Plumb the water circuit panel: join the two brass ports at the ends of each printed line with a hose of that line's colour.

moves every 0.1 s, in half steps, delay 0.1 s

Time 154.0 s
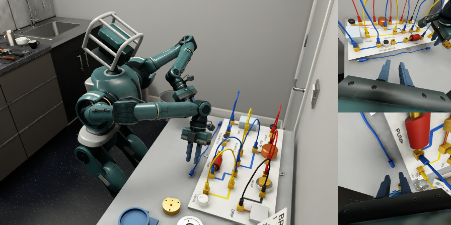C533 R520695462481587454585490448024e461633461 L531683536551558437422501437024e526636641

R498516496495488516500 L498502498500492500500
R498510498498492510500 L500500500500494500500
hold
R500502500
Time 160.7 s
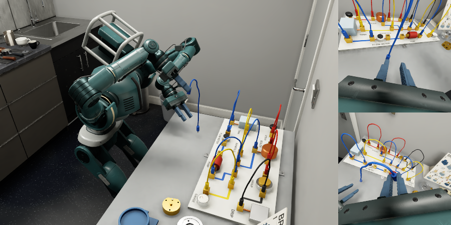C533 R519631493569564467505451413012e429613460 L521688529556558441427500431030e528634623

R511532482 L490504496
R508522488 L494502496
R504510494 L496500498
R500504498
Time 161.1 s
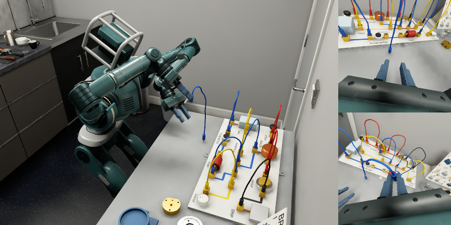C533 R521637490569564468505450413012e429616457 L519688528556558440427500431030e528633620

hold
R500500500
hold
hold
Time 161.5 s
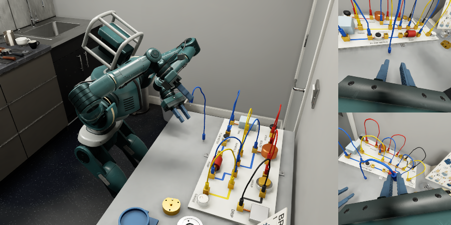C533 R521637490569564468505450413012e429616457 L518688528556558440427500431030e528633620

L510508496498500500500
L522516491494500498500
L539526483492500498500
L549534478488500498500
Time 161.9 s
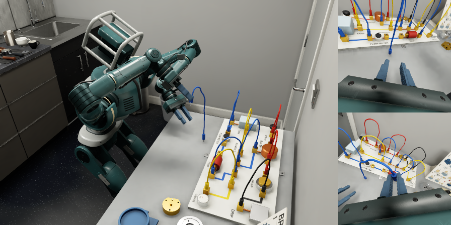C533 R521637490569564468505450413012e429616457 L523691526557555439427498431030e530637621

L553538474488500498500e516546501
L551538472490500498500e512538494
L543532469494500498500e508532486
L535528471496500498500e506524484
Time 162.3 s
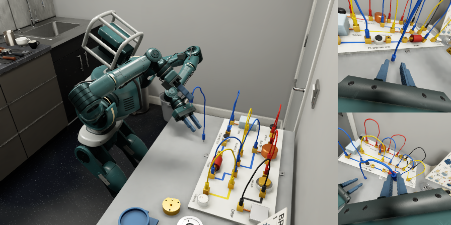C533 R521637490569564467505450413012e429616457 L533699521558550435427495432030e532645621

L525520475e505518484
L517516481
L510510486
L508506492
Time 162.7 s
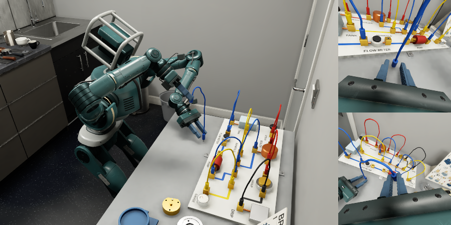C533 R521637490569564468505450413012e429616457 L538703516558549435427495432030e533649617

hold
hold
hold
L500500500500500500470
hold
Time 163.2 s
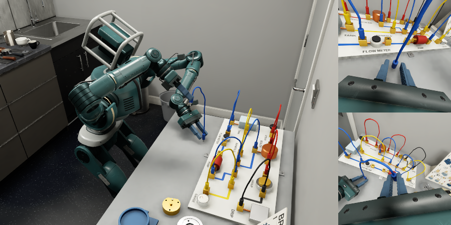C533 R521637490569564468505450413012e429616456 L539703516558549435427495432030e533650617

hold
hold
hold
hold
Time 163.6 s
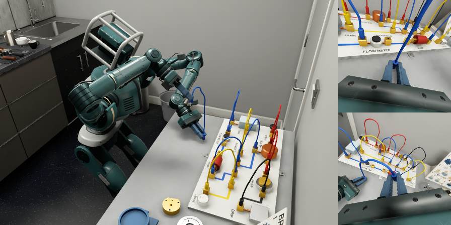C533 R521637490569564468505450413012e429616456 L539703516558549435427495432012e533650617

hold
hold
hold
hold
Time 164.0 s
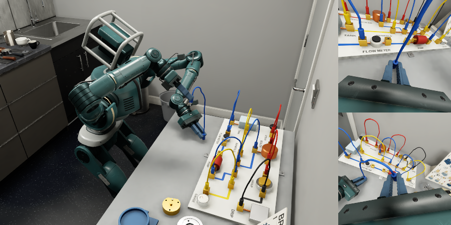C533 R521637490569564468505450413012e429616456 L539704516558549435427495432012e533650617

L500498500
L500494500
R502502500502500500500 L500484500
R508504498504500500500 L502472498
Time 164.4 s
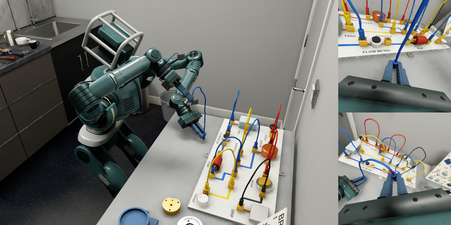C533 R521637490569565468505451413012e429616456 L539702516558549435427495432012e533649617

R516512497508498498500 L506458496502500500500e492466506
R526524495512496496500 L512440494e486452506
R536542493516496495500 L516434493504500502500
R544560493520494493500 L524436489506500502500
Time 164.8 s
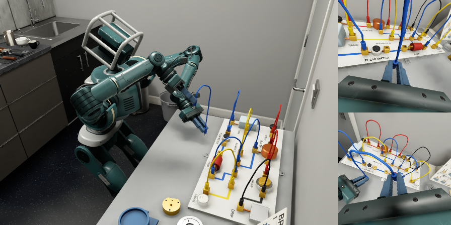C533 R526641489571565473506457410012e431618455 L541692515558549435427495432012e532643618

R548574494520494491500 L530448485
R546584491520494493500 L532466485504500500500
R544588491520494493500e515546476 L536482485504500502500e492486492
R544590491522494493500e513546478 L539492483504500502500
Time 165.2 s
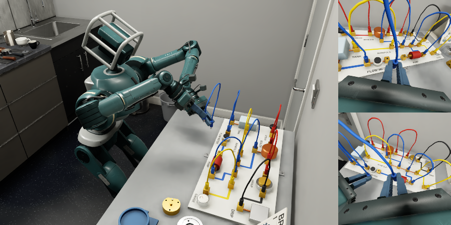C533 R537660487576564488508472404012e435630448 L548682511557553437427497431012e529635618

R544588491522494493500 L539500483504500500500
R546586491522494493500 L541508483504500500500
R546580493520494493500 L539518483504500502500
R544572491520496493500 L535528483504500502500
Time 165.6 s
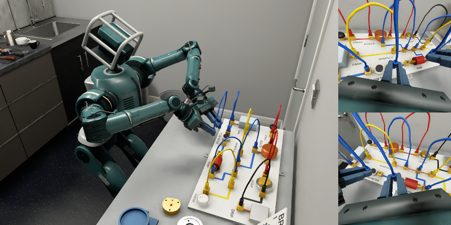C533 R546677485579562500511486402012e438638445 L556683508557555439427498431012e529636616

R534558493518496495500 L528530487504500500500
R524544495514496494500e510524496 L518530491
R514526496508498496500 L510522496502500500500
R506514500 L506514500
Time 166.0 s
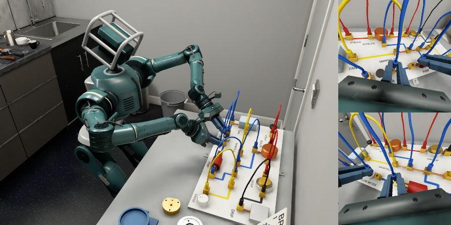C533 R553689484581558510514497401012e442647443 L561689506556557440427499431012e530640612

R502506500502500500500 L502506500
hold
hold
hold
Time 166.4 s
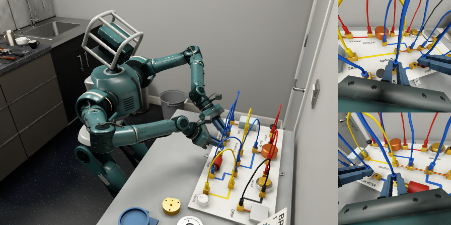C533 R553690484581557511514498401012e442648443 L562691506556557440427500431012e531641611

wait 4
R500502500 L498502500
R500506500 L498506498498500498500
R500512502 L498512498498500496500
R500516502500500498500 L498516498498500496500e500506494
R500516500 L498516498
